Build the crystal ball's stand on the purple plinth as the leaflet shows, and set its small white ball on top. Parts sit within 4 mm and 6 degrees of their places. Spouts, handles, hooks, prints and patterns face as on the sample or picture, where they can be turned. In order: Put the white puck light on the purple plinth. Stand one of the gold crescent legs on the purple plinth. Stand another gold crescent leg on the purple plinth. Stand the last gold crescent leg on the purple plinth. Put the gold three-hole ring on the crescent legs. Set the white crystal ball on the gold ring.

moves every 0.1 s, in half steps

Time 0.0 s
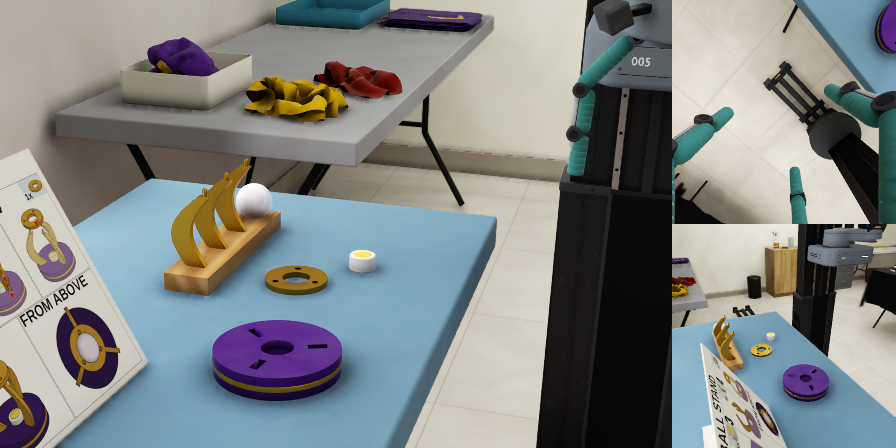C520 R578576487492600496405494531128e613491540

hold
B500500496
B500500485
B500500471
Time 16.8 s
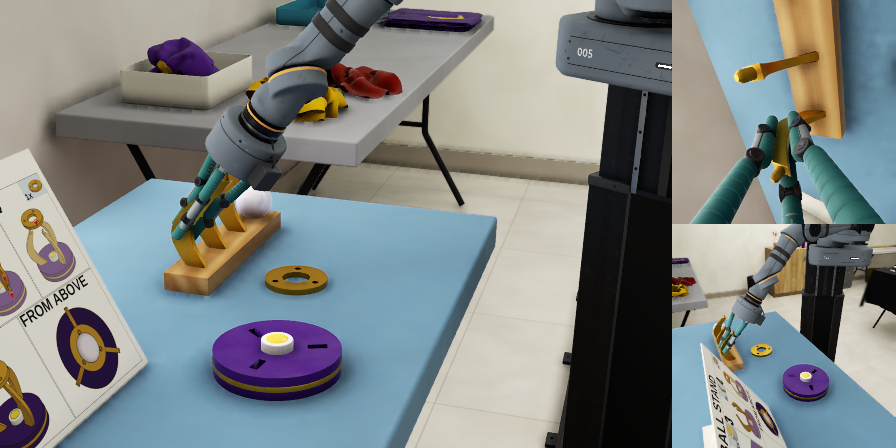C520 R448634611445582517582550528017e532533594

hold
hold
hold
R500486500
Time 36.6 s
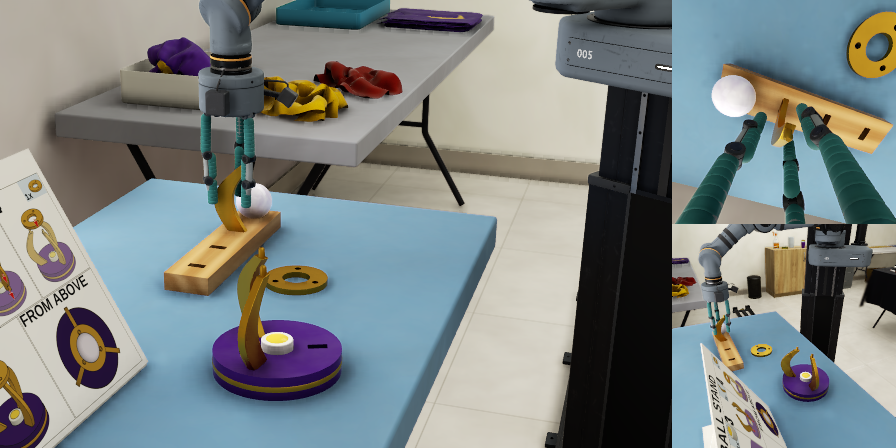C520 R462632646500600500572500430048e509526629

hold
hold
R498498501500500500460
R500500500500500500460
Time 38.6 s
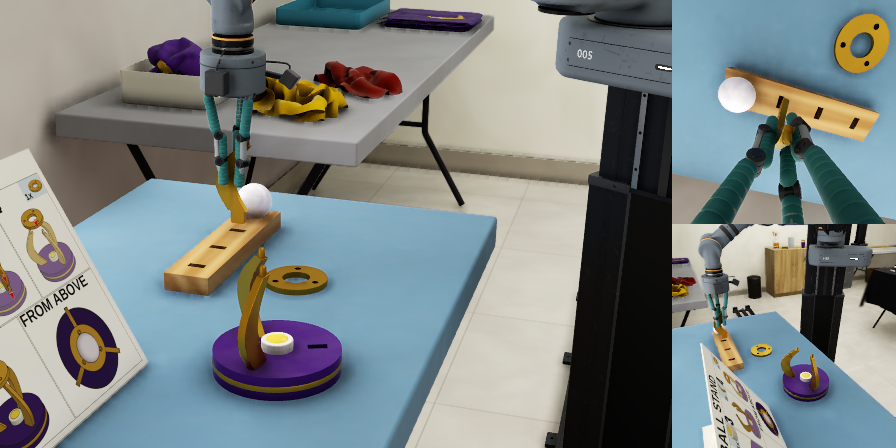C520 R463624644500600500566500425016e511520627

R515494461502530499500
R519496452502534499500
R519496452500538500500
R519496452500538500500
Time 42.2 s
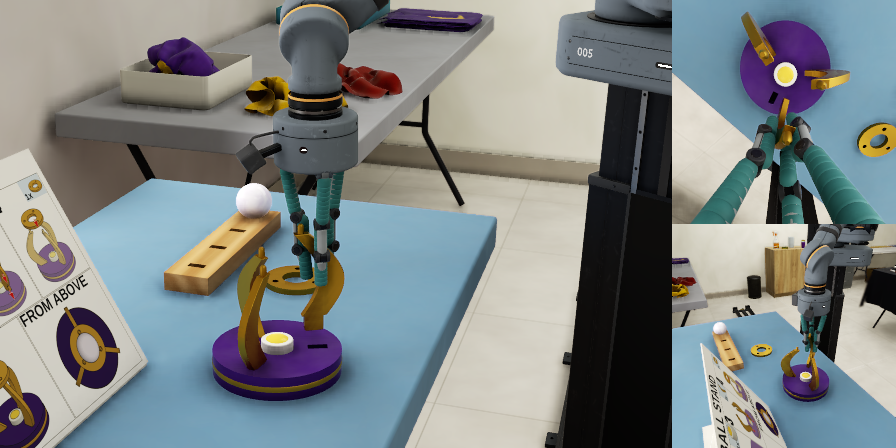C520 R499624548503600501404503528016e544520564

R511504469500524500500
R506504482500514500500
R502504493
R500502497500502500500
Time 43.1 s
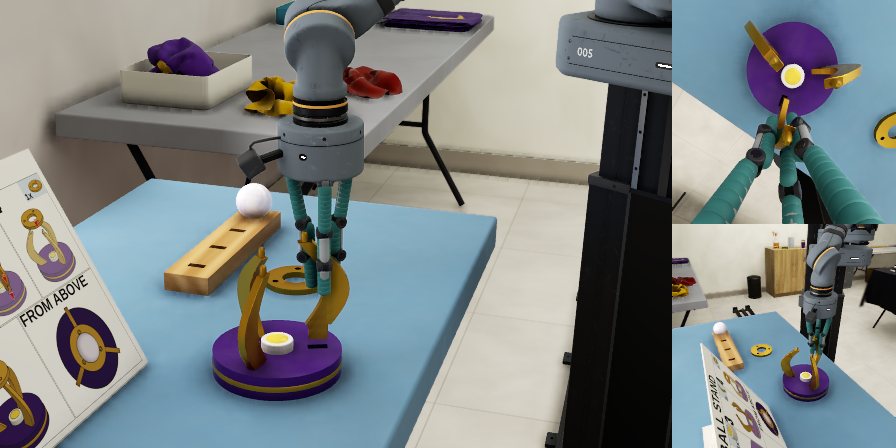C520 R500625544503600501407503538016e546521561

R500506500496498501500
R500510500
R500512500
R499512498
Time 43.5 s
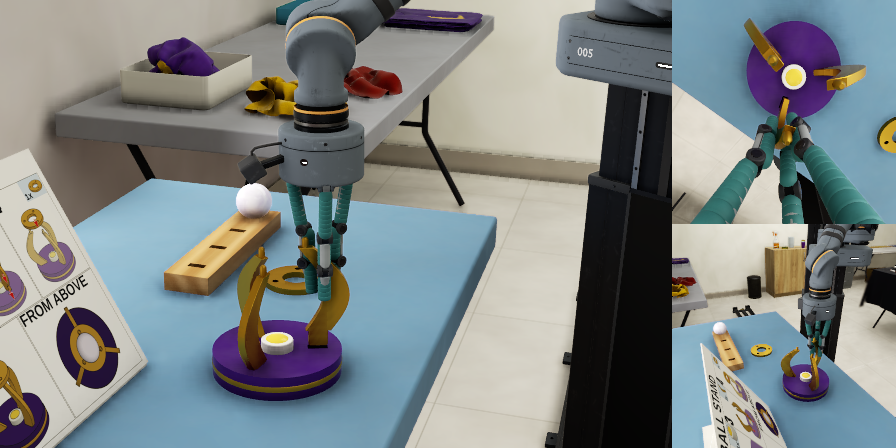C520 R500627544503600499407503537016e546522562

R499514498
R500518500
R500520500
R500524500
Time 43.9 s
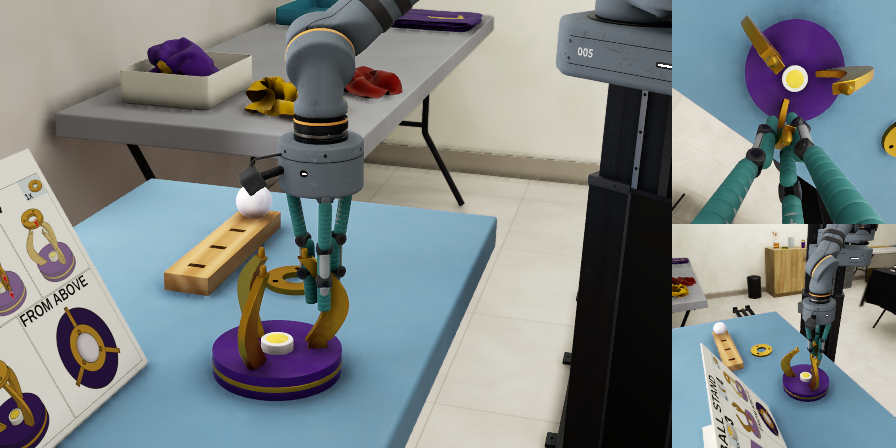C520 R500630544503600499407503537016e545525562

R500526500
R500522500
R500514500
hold
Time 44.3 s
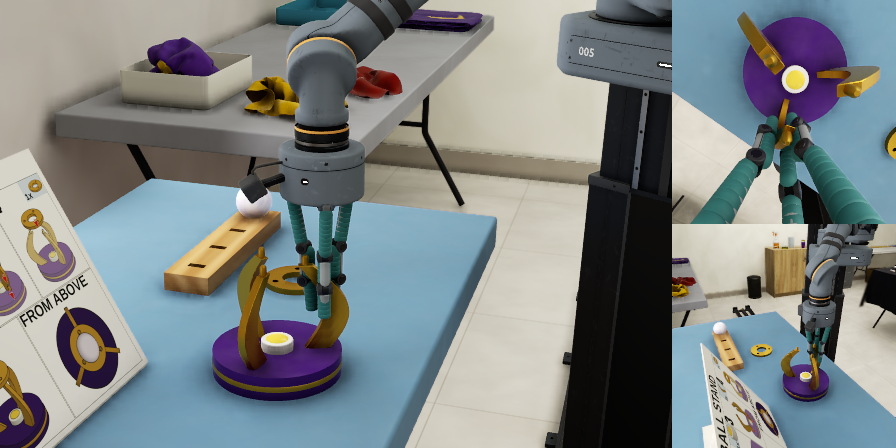C520 R500632544503600499407503537016e544527562

hold
R498508501
R498502501
hold
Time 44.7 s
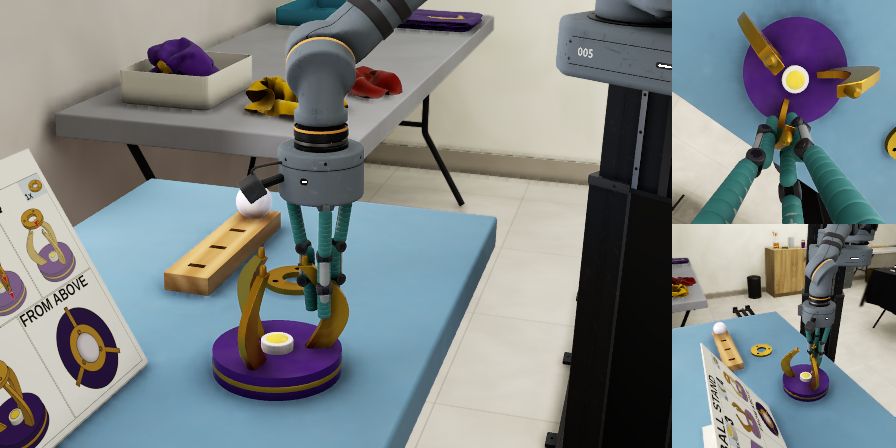C520 R500632544503600499407503537016e545526562

hold
R498502501500500500511
hold
hold
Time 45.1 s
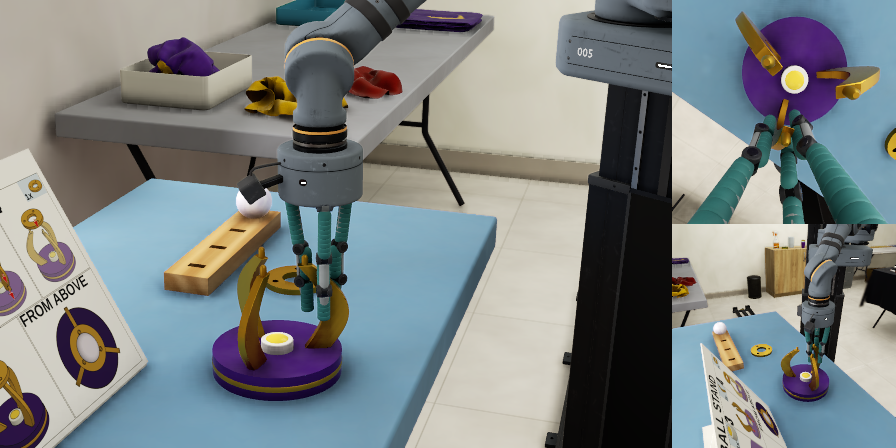C520 R500633544503600499407504537026e544527562

hold
R502496499500500500510
R502484499
R500470500500500500540
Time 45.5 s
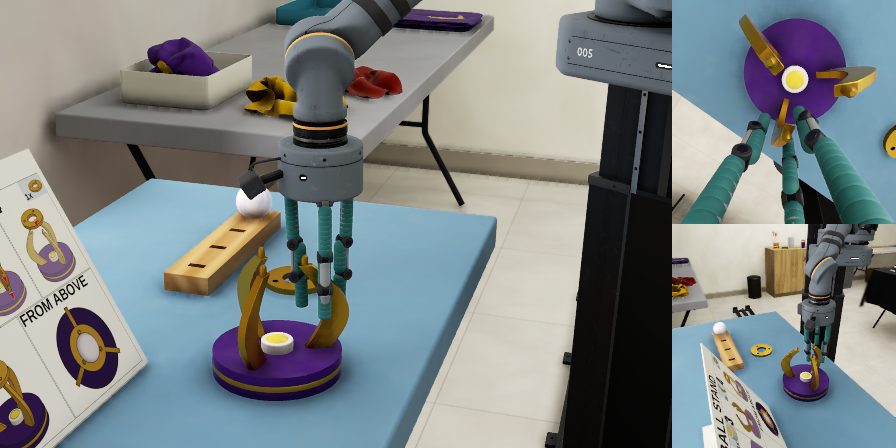C520 R500630544503600498407503537040e545525562

R500446503500502500540
R499426506500504500540
R496422518501508502540e511452511
R492432539503512500540
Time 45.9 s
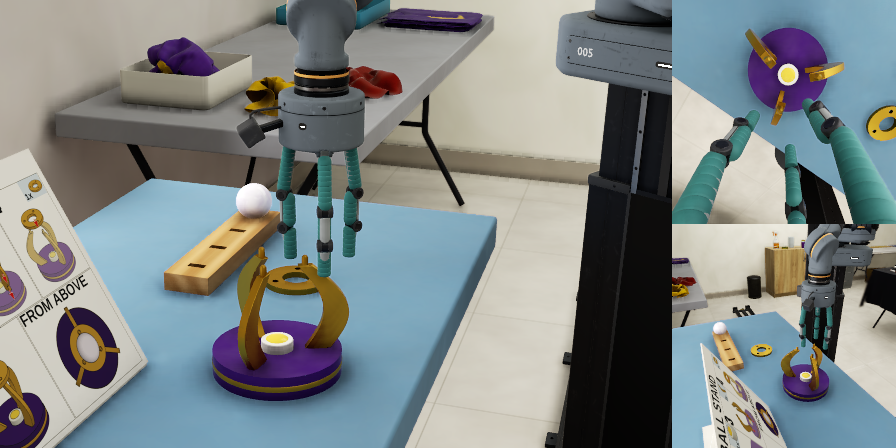C520 R499617546502600499408502540067e547515564

R487456568502516499540
R483484592502518499536
R480508602500518500500
R482522600500518500500
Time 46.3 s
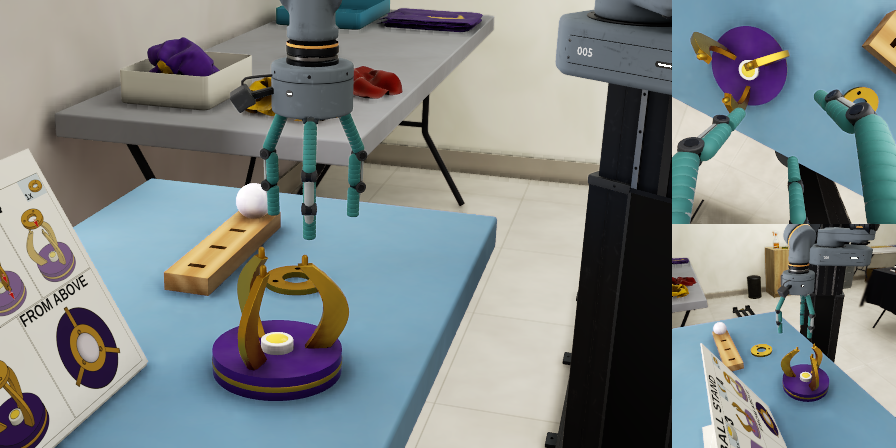C520 R496613567502600498415502553107e546510574

R485534598502520499500
R484542596503520500500
R483548595501518502500
R483552592501518502500e481542553
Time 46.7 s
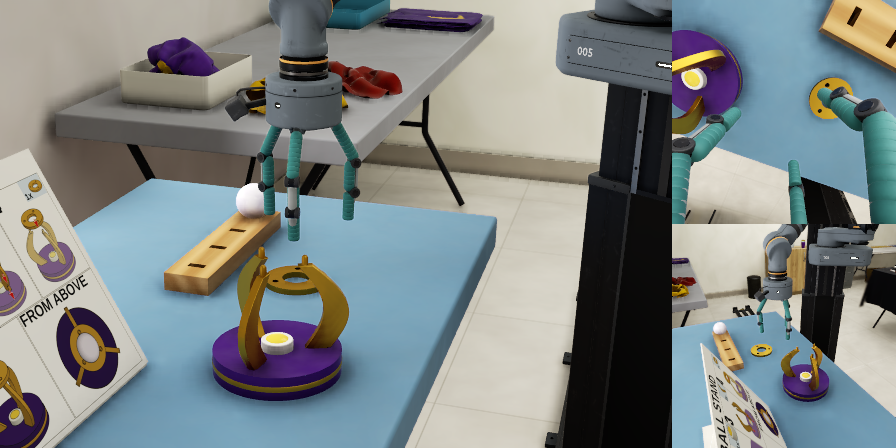C520 R493621585502600499423502564112e541515586

R484556591501518502500
R485560585501518502500
R486562577501518502500
R486560567502518503500
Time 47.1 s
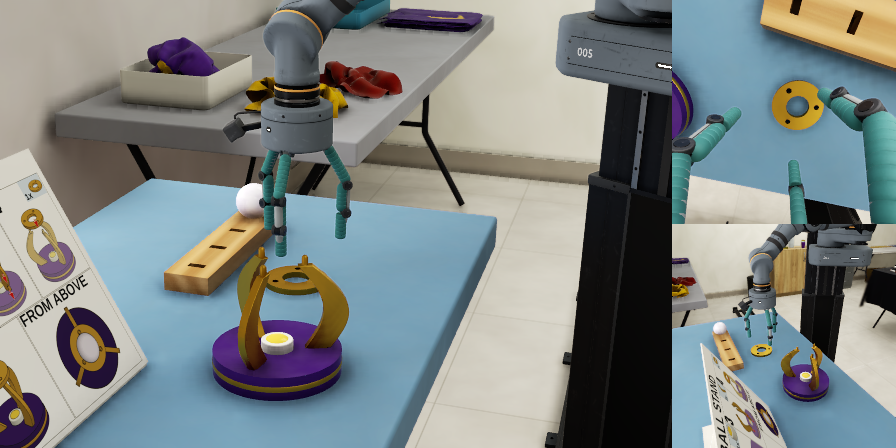C520 R489636606501600499434501575112e536525597

R490548543502512503500
R496534521501506502500
R499516506
R501504502
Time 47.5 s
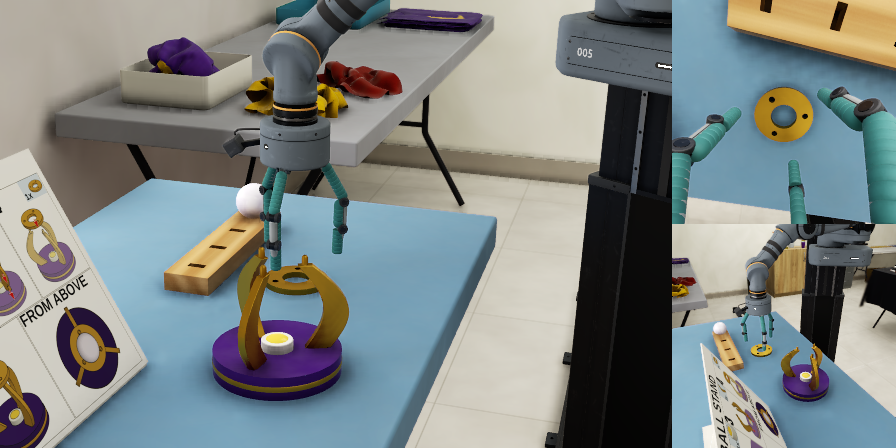C520 R488642610500600500437500578112e534532601

hold
R500500500500502500500
hold
hold
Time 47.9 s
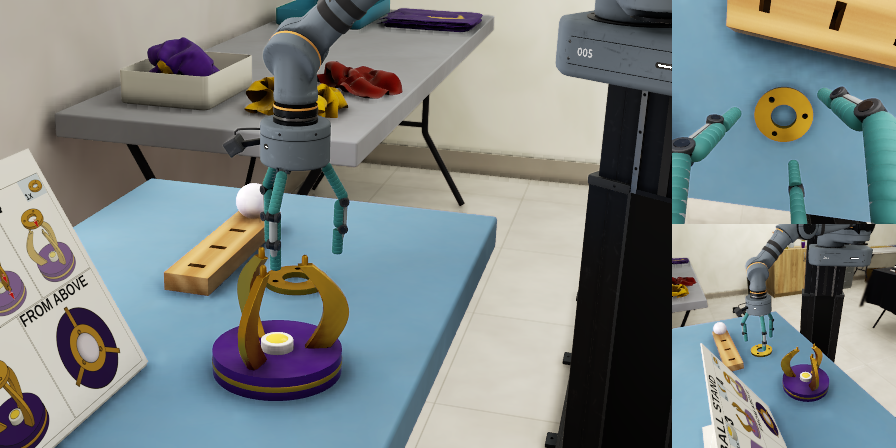C520 R488642610500600500438500578112e534532601

R502510499
R503522500
R503534500
R502540499
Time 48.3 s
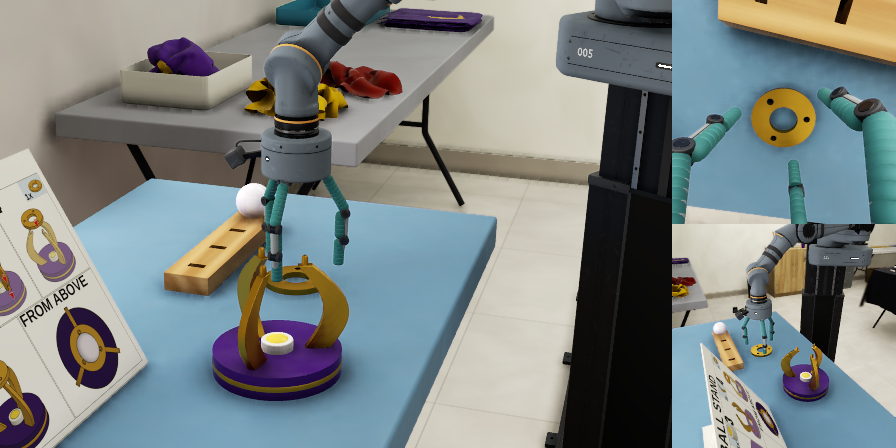C520 R489647610501600500438500579112e533535601

R500534497
R500522500
R500510500
hold
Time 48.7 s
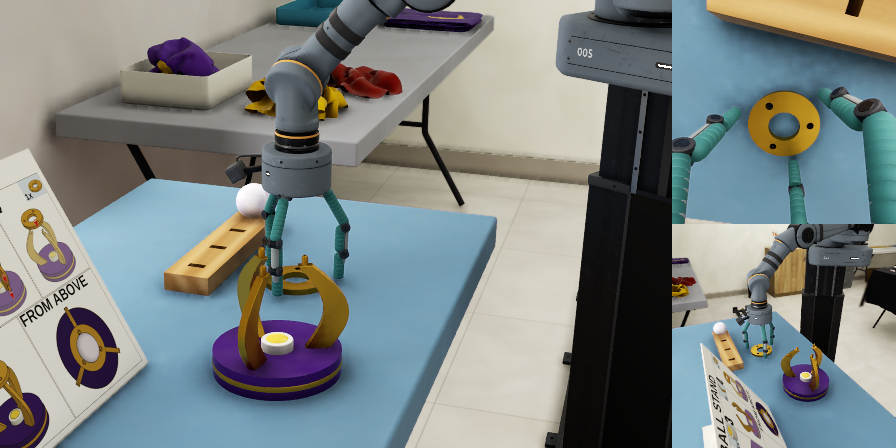C520 R489651610500600500438500578112e533539601

hold
R500500500500500500471
hold
hold
hold
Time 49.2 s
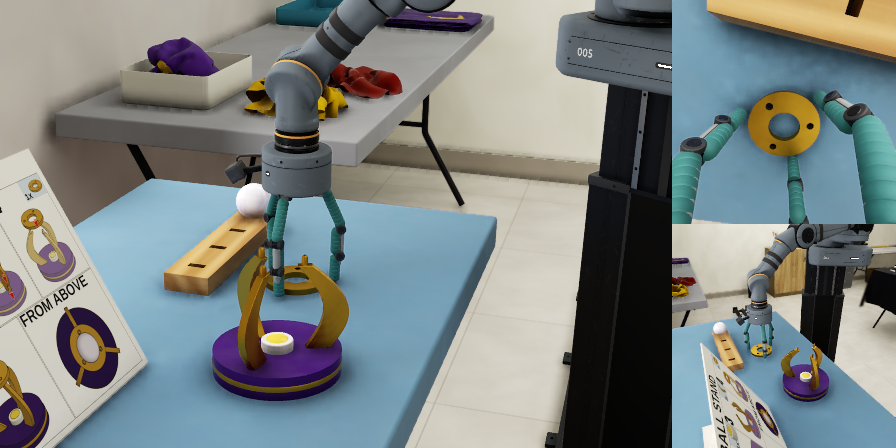C520 R489651610500600500438500578096e533539601

hold
hold
hold
hold
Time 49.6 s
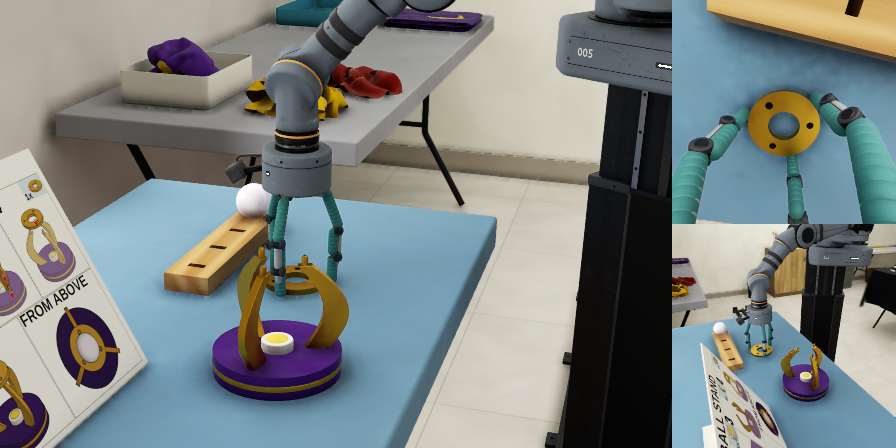C520 R489651610500600500438500578092e533539601

hold
hold
R500486500500498500500
R500466497500494500500
R501440484500488500500
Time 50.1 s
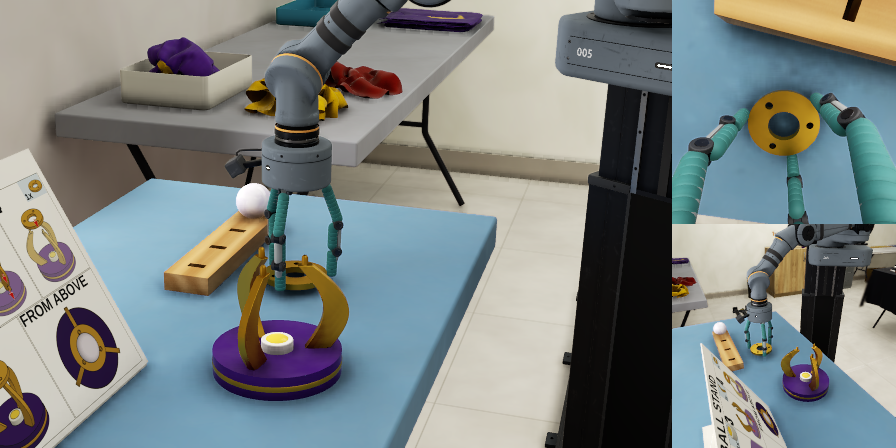C520 R489648610500600500436500577092e533536601

R502420470500482500500
R499412450502478499500
R498416433500478497500e517444456
R499428420500476497500e516456449
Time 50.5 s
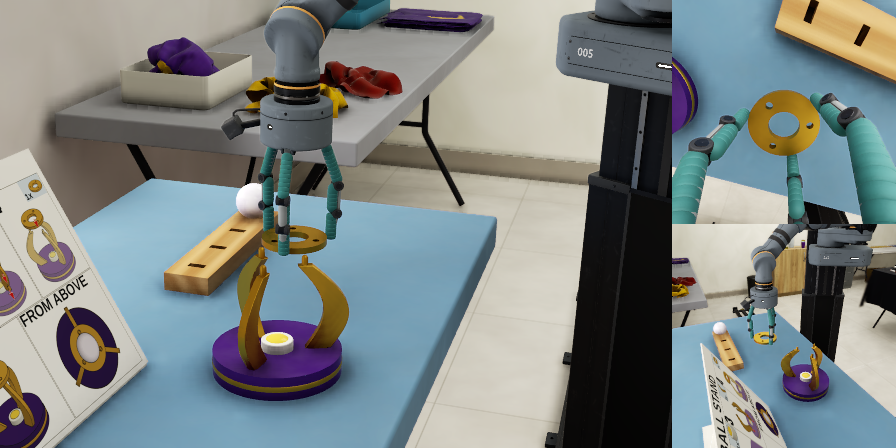C520 R489632602499600500427500568092e537522594

R496436414500476500500
R496444407500476500500
R498450403499478498500
R497456398499476498500
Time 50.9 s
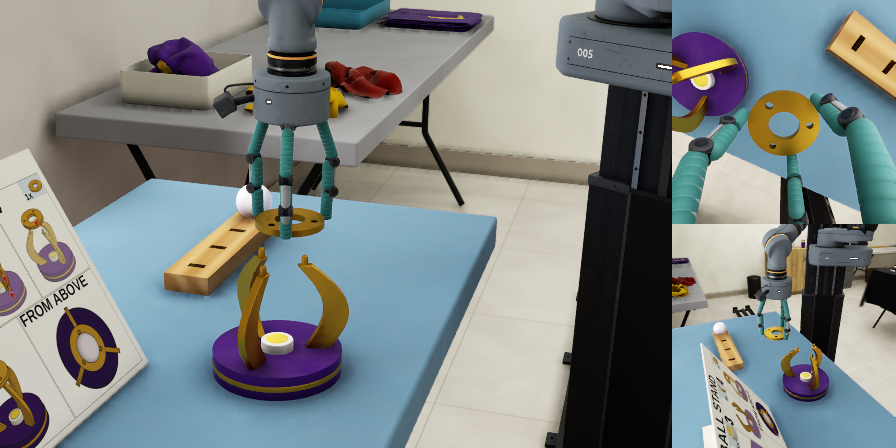C520 R488617580500600500415500552092e540515582

R495462400500476500500
R496468397500478500500
R496474394498478501500
R497486398498478501500
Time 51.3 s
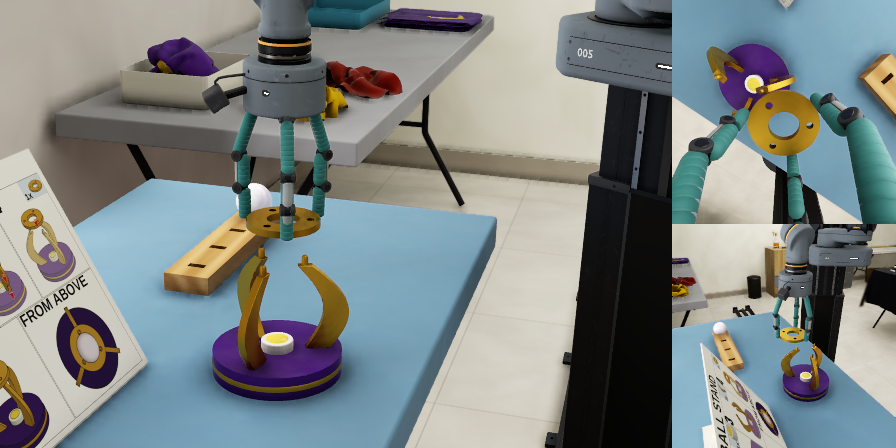C520 R487610557500600501407500536092e540512569

R497496408500480500500
R498506436499484498500
R499514466497490500500
R499512488
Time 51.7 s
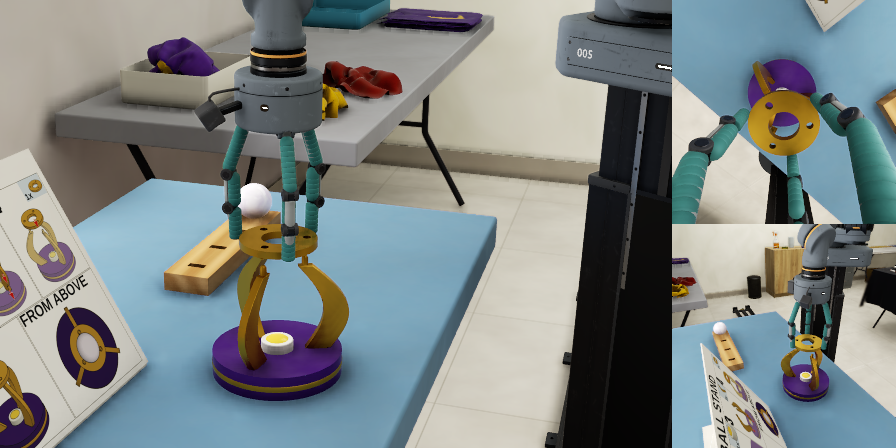C520 R486611542501600501403500524092e538516561

R499504496498498501500
hold
hold
hold
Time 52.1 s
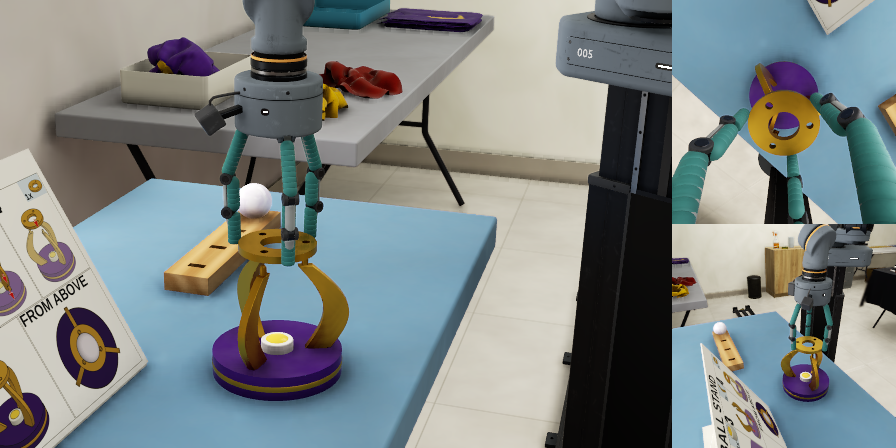C520 R486611542500600500403500523092e538516561

hold
R500504500
R498510501500502500500
R498512501
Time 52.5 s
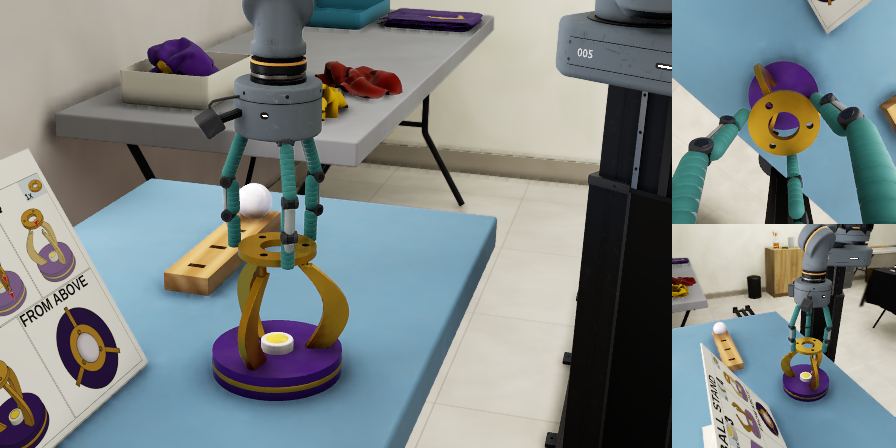C520 R486613542500600500403500524092e538517561

R500512500
R499514498
R499514498
R500520500
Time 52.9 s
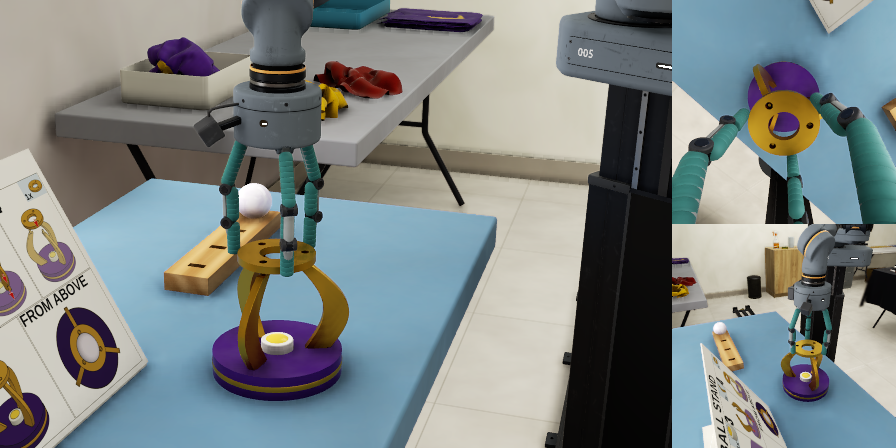C520 R486615542500600500403500524092e537519561

R500524500
R500520500e502520499
R502516503
hold
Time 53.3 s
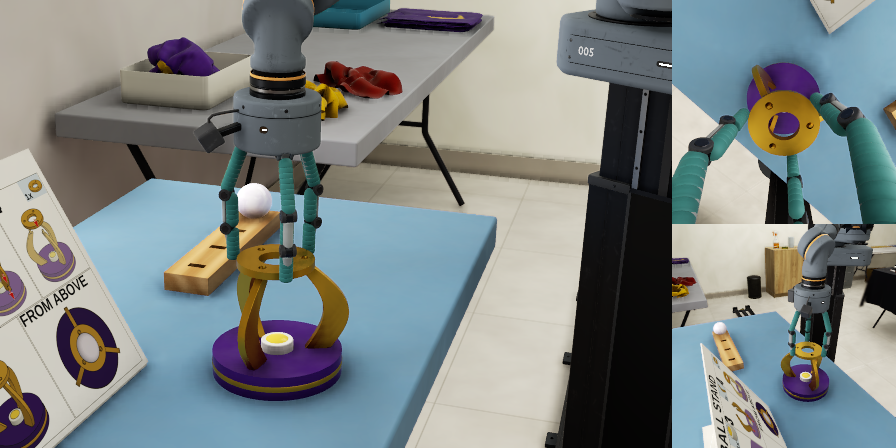C520 R486617542500600500403500524092e537521561

hold
R501510502
R501504502
hold
hold
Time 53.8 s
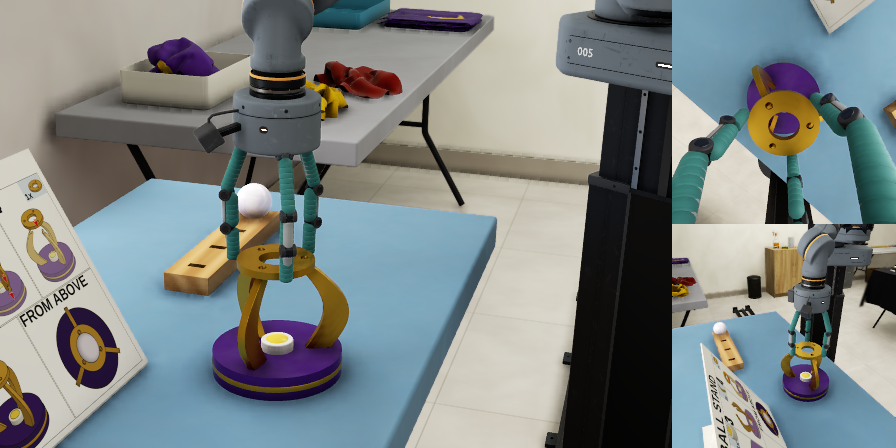C520 R486617542500600500403500524092e537521561

R501504502499500498511
hold
hold
hold
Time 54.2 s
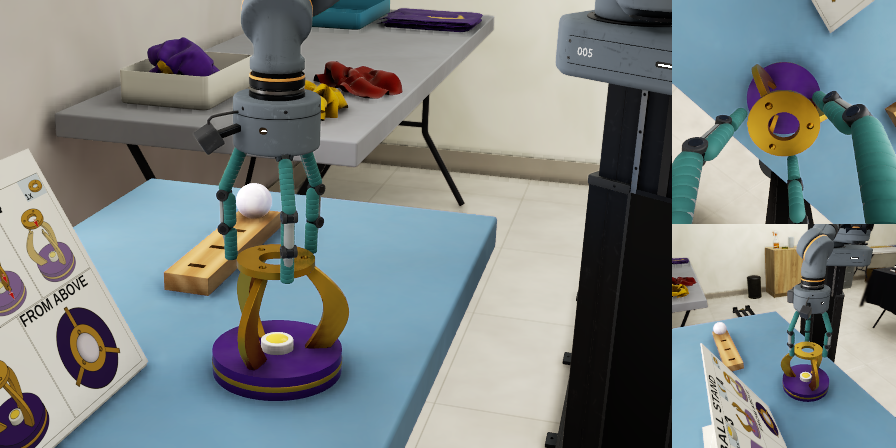C520 R486617542500600499403501524102e537521561

hold
hold
R501492502500500500479
R501480502
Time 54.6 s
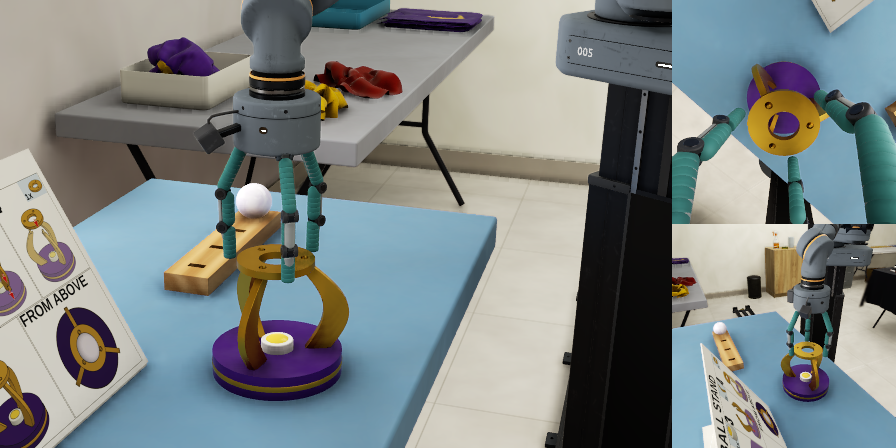C520 R486616542500600499403501524102e537520561

R500472513503494500500
R497472532506486501500
R497478558508476501500
R494484581511470501500
